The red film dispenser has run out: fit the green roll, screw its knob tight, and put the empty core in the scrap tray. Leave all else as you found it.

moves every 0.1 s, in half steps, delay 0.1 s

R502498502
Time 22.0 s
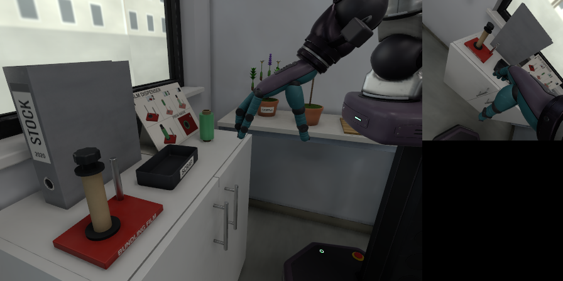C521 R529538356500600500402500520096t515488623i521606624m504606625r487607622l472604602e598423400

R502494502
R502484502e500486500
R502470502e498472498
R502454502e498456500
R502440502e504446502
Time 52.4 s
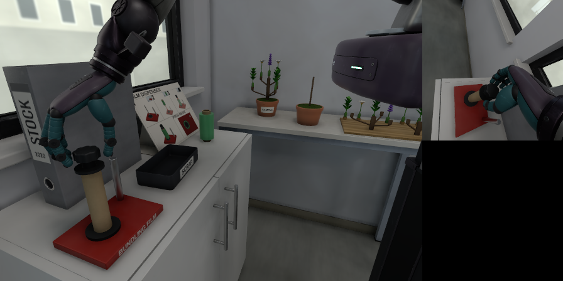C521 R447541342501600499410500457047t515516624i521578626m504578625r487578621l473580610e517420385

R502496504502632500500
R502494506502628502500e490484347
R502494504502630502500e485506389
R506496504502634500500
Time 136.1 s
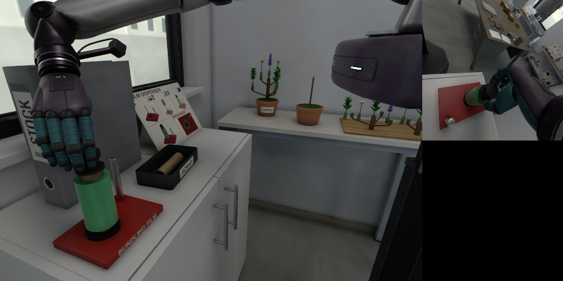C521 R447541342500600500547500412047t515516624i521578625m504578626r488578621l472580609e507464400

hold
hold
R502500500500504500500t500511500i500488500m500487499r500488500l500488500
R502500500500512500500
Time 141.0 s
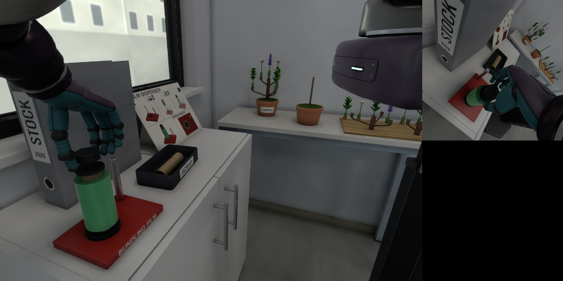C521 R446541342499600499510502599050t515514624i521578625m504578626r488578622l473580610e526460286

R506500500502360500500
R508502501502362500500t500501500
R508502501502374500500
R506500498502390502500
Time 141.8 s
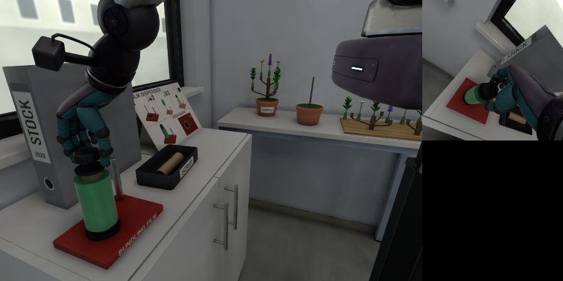C521 R448543343502600500405502532048t515516624i521578625m504578626r488578622l473580609e519417322

R496490494496408504500
R498492494496408502500
R498492498496408502500
R498490500498406502500
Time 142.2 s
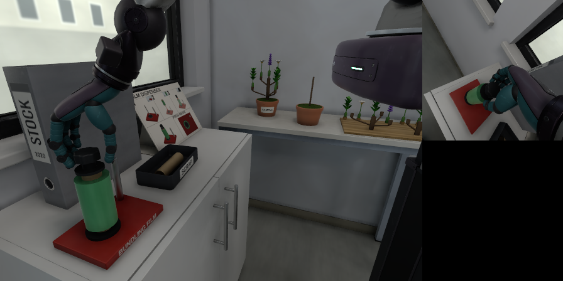C521 R448543342502600500402502481047t515516624i521578625m504578626r488578622l473580609e515413360

R496490504498404502500
R494488506498398504500e533662725
R491488509496388504500e528692684
R493488510496376502500e510684619
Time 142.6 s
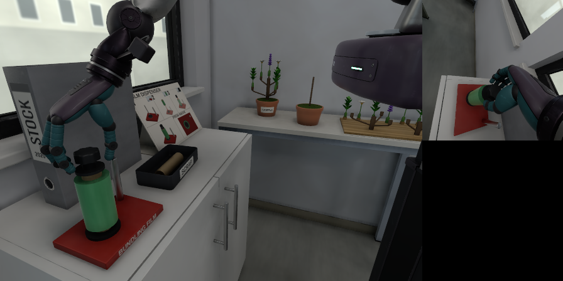C521 R448543341502600502425503434047t515516624i521578625m504578626r488578622l473580609e518429397

R495492508496368502500e481664551
R500494506496364500500
R502496502496370500500
R504498500496382498500
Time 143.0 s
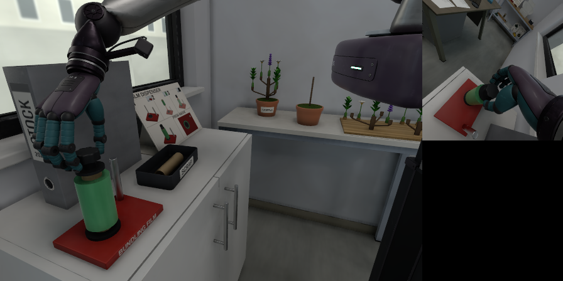C521 R447542342500600502485502401047t515516624i521578625m504578626r488578622l473580609e517455411

R504498500496408498500
R504498500498434498500
R502496500498460498500
hold
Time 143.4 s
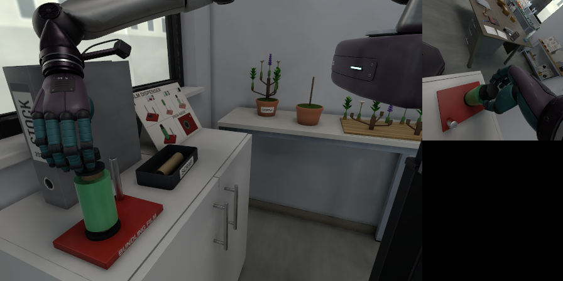C521 R447542342500600500541500409047t515516624i521578625m504578626r488578622l473580609e508463402

hold
hold
hold
R504500500502504500500t500507500i500493500m500492500r500493500l500494500
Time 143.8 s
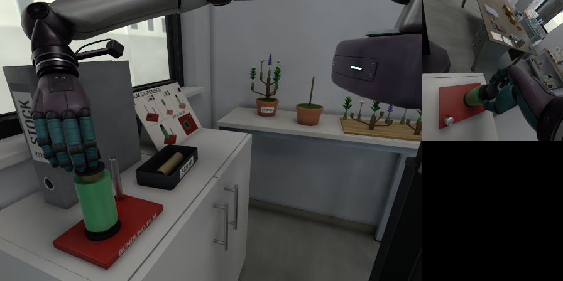C521 R447542342501600500548500413047t515516624i521578625m504578626r488578622l473580609e507464400

R502500500502512500500t500512500i500488500m500487500r500488500l500489500
R502498502500530500500t500512500i500488500r500488500l500489500
R502498502500552500500t500505499i499497499m500500499r500496500l500496500e533490544
R502500504500580502500t502519495i499492497m500498497
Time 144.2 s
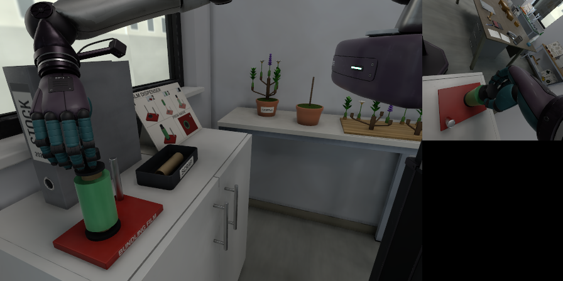C521 R447542342501600501540500408036t515520625i522571626m504570627r488567622l472569610e507464401

R502500502500604502500t504531489i499485495m500494496
R502498500500622502500t504532489i499483495m500492497
R502498498498634502500t503532489i499479495m500489497r500498500l500498500
R502498498498638502500t503531489
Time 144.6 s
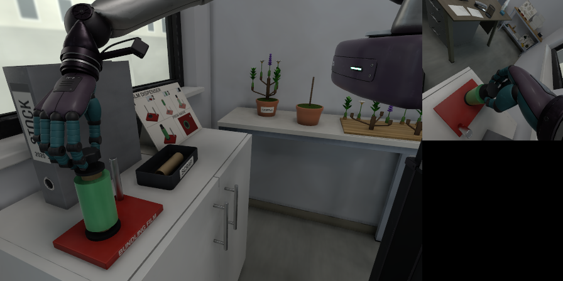C521 R447542342501600502484502401034t515524624i522573625m504572625r488568622l472570610e516457410

R504500496498636502500
R504500498498624502500
R502500498498612502500
R502500500500602502500
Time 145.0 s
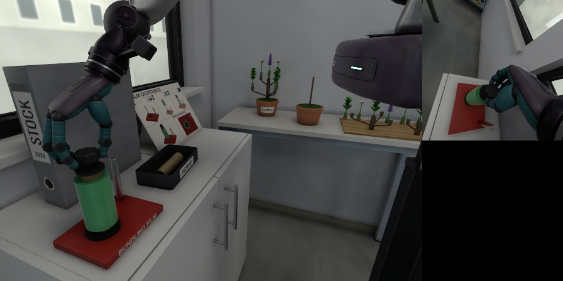C521 R447542342502600500422501437034t512523624i522572625m504572625r488566622l472568610e518431400

R500498502500596502500
R500498502502592502500t508532489
R500498502502590500500
R500500502504588500500
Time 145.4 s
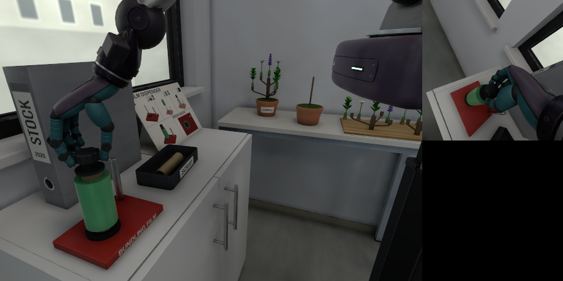C521 R447542342501600498401501486034t514524624i522572626m504572625r488566622l472568610e515413363

R500500500504588500500
R502500500504588500500
R502500500502590500500
R500500500502598500500e575644246
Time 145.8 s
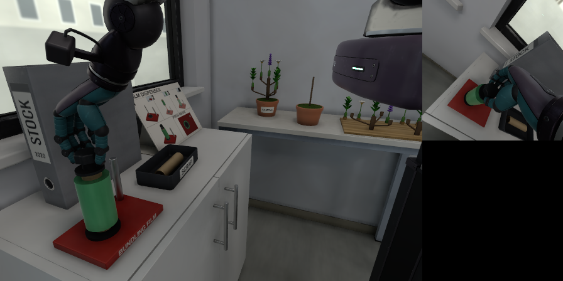C521 R447542343501600499406501535033t517523624i522572626m504571625r488566622l472568610e519415325

R498498498502608500500
R498498496504622500500t500533488m501492498e566706320
R498498496504632500500
R498498496504640500500
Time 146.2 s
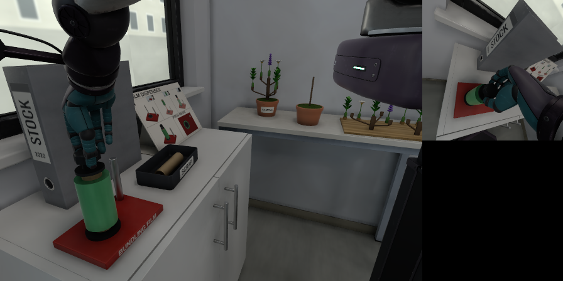C521 R447542342500600497444502583033t517522624i522571626m504570625r488566622l472568610e530439289

R500498498504644498500
R502498500504636498500
R502498500502624496500
R504498502502606496500t508533488e426542565
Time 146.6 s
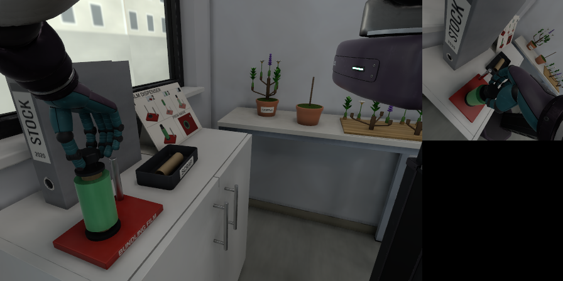C521 R447542342498600499518501598034t511523624i522571626m504571626r488566622l472568610e526460285

R504498502500590496500
R504498500500572498500t510533488
R504498500498558498500
R506498500498538498500t512533488i497481494m500489496
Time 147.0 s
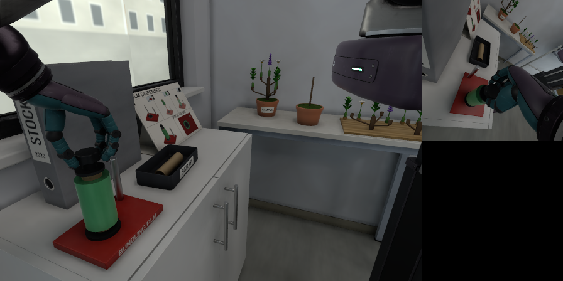C521 R446542342498600501563500578033t510523624i523571626m504572626r488566622l472568610e515466295

R504498500498522498500
hold
Rt514533488
hold
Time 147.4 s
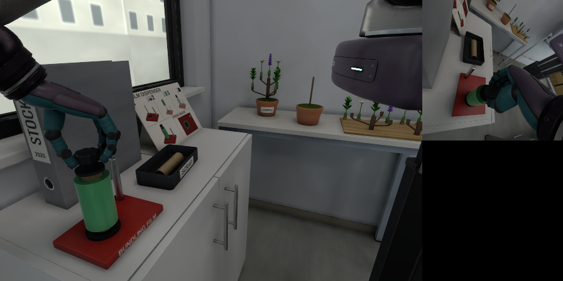C521 R446542342499600501572500569033t510523624i522571626m504572625r488566622l472568610e512466299

hold
hold
hold
R506498500t514533488m500490497
hold
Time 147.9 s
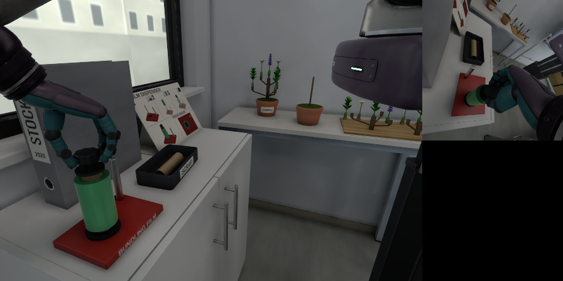C521 R447542342499600500572500570034t511523624i522572626m504572625r488566622l472568610e512466299

hold
hold
R506498502500516500500
R506498502500530500500
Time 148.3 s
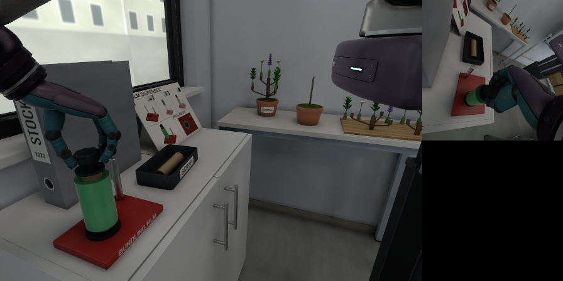C521 R447542342499600500572500570034t513523624i522572626m503571625r488566622l472568610e512466299

R504498502500540500500
R504498502498542500500
R506498500498532500500t514534488i498480494
hold
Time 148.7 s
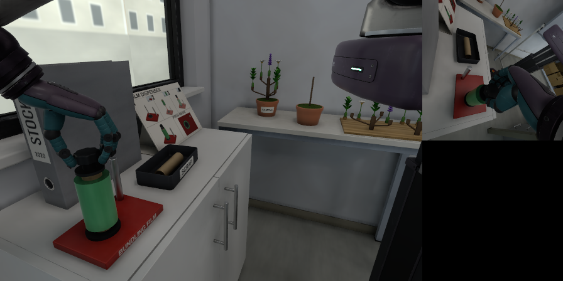C521 R447542342499600501582500557033t512523624i522572626m503571625r488566622l472568610e509466303

hold
R504498502t516534488
hold
R504498502500504500500
hold
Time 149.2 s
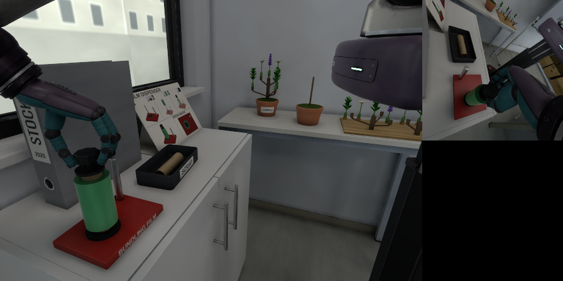C521 R447542342499600501586500551033t512523624i522572626m503570625r488566622l472568610e508466305

Rt517534487i498479494m501492498
R504498504500502500500t509518496i498489498m500496499
R504498504500498500500t499500500i499500500m499500500
R504498504500486500500t500498500i500502500m500502500r500502500l500502500
R502498502498470500500t501497500i500504500m500505500r500505500l500505500e518506475
R502498500498448500500t503492500i500508500m500509500r500511500l500512500
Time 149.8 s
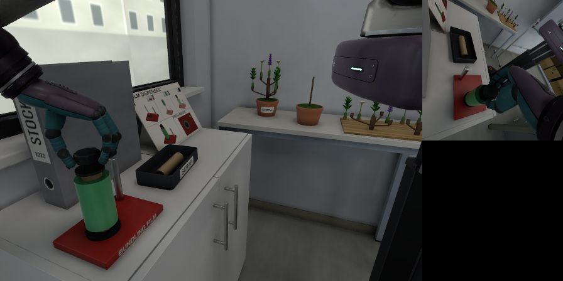C521 R447542342500600501584500555038t511520624i521573626m503571625r488567622l472569610e508466304

R502498500500426500500t504493500i500506500m500505500r500510500
R502498500500406502500t503496500i500502500r500507500
R504496500500392502500t501501500i500499500m501500500e578482417
R504496502502388500500
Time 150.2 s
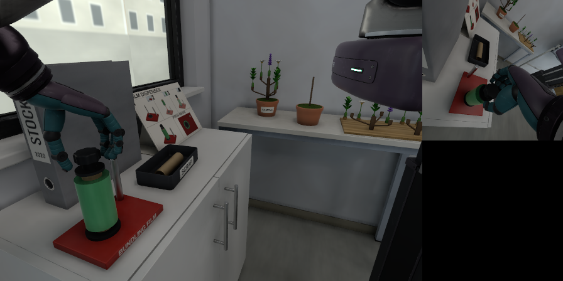C521 R447542342499600499555501584050t515513624i521579626m503578625r488578622l472580610e515466296

R504496502502392500500t500502500
R504498502502408500500
R502498500502428500500
R502498500502452502500
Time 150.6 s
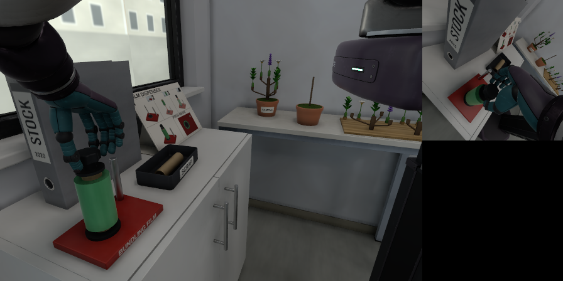C521 R447542342500600499501501600048t515516624i521578626m504578625r488578622l472580610e527461285

hold
hold
hold
hold
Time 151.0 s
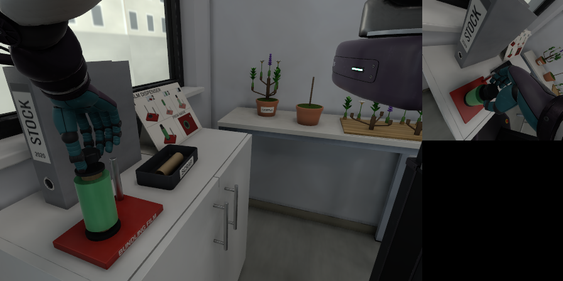C521 R447542342499600500485500599048t515516624i521578626m504578625r488578622l472580610e530458283

R504498502500500500500
Rt500506500i500493500m500494500r500494500l500496500
Rt500512500i500487500m500488500r500488500l500490500
Ri500488500m500488500r500488500l500490500
R502498500t500499500i499499499m500498500r500494500l500491500
Rt501512497i499491497m500498498r500497500
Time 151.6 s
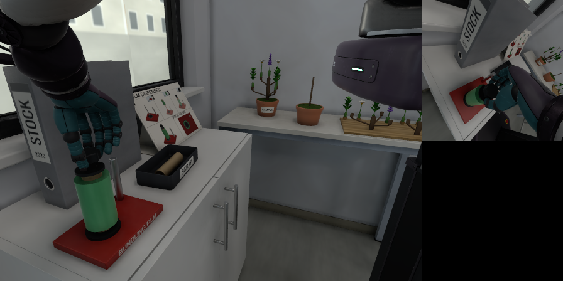C521 R447542342499600500485500599036t515520625i522572627m504570626r487568622l472572610e530457283

Rt503526493i499485496m500495497
Rt504535488i499479494m500491496
R502498502500504500500t504533489
R502498502500508500500i499477494m501489497r500499500l500498500
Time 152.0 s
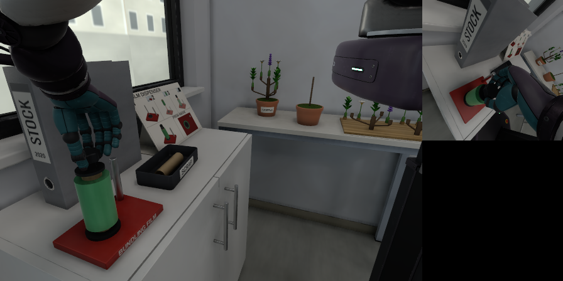C521 R447542342500600500485500599034t515523624i521572626m504571625r488565622l472567610e530458283

R502498502500518500500
R502498502500528500500
R502498502500536500500
R504498502500540500500e475526514
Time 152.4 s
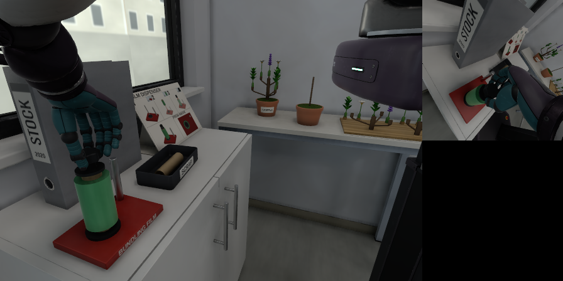C521 R447542342499600500493500600033t513523624i522572626m504571626r488564622l472565610e529459283

R504498502500540500500
R506498502498538500500t510532489m500488496
R506498502498528500500
Rt514532489
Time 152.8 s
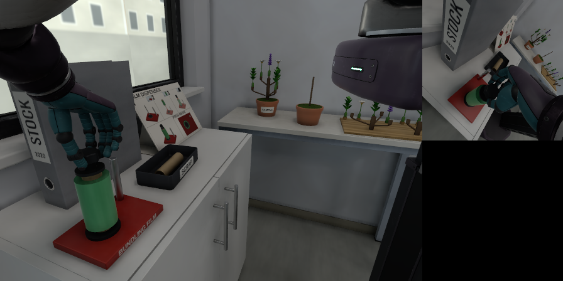C521 R447542342499600500514500599033t508524624i523571626m504571626r488564622l472565610e526462285

hold
Rt517532489i496480494
Rt517531490
Rt518530490m500489496
Rt509516497i498490498m500494499
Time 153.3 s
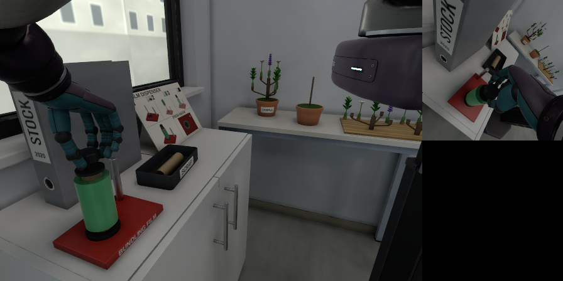C521 R447542342499600500520500598032t508523624i523571626m504571625r488564622l472565610e524463286

Rt499500500i501500500m500500501
Rt499498500i501502500m500503500r500502500l500502500
Rt500496500i500504500m500505500r500505500l500505500
Rt502490499i499509499m500510499r500510500l500513500
Rt505487500i498513499m500511500r500516500l499518500
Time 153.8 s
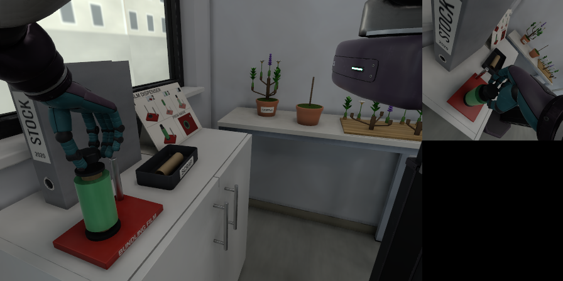C521 R447542342500600500521500598038t507521624i524573626m504574626r488566622l472567610e524463286

Rt506491500i498509499m500507499r500514500l500515499
Ri498503500r500510500
Rt503500501
hold
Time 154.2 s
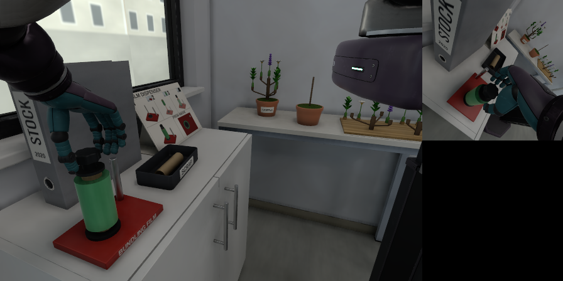C521 R447542342500600500521500598060t513509624i522585625m504584625r487583622l472585609e524463286

R502488502
R502468502
R506438502500494500500
R516410501500484500500e531448484
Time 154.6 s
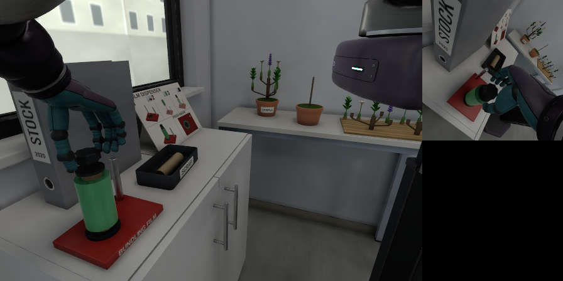C521 R447540342500600500521500598059t514510625i521584625m504584625r487584622l472586609e524462287

R532396504500466500500
R552392505500444500500
R568404507500426500500
R578418507502418500500
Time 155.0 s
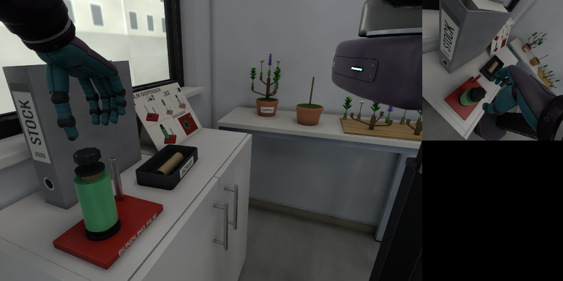C521 R451525342500600499505501600059t514510625i521584625m504584625r487584622l472586609e532451283

R574438507502422500500
R562454506502436500500
R542470505502454500500
R524484504
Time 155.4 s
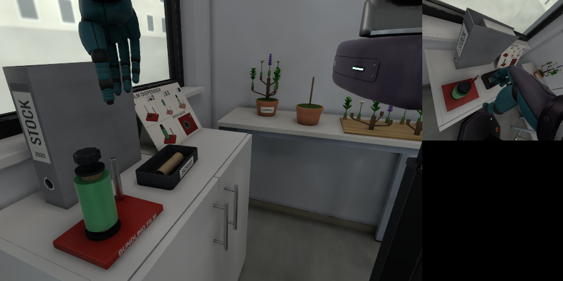C521 R462514343500600499463501593059t514510625i521584625m504584625r487584622l472586609e549431281

hold
hold
hold
hold
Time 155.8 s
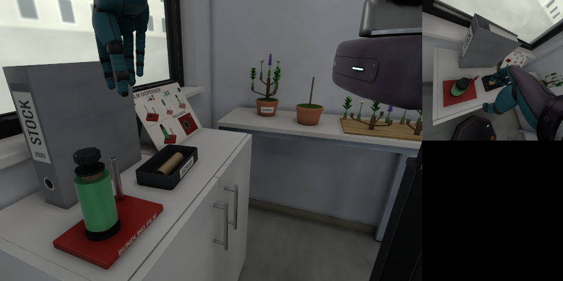C521 R464512343500600500453500588059t514510625i521584625m504584625r487584622l472586609e553426283

hold
hold
R502498504
hold
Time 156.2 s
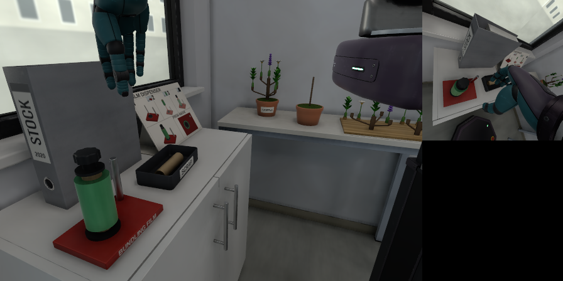C521 R464512343500600500453500588059t514510625i521584625m504584625r487584622l472586609e553426283

hold
hold
hold
hold
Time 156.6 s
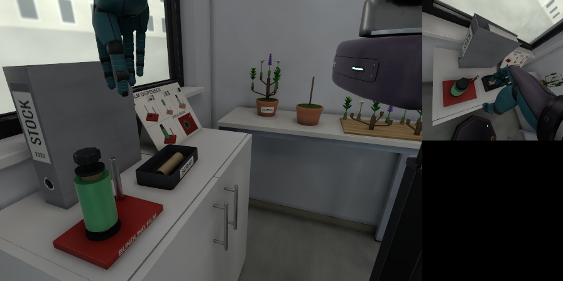C521 R464512344500600500453500588059t514510625i521584625m504584625r487584622l472586609e553426283

done
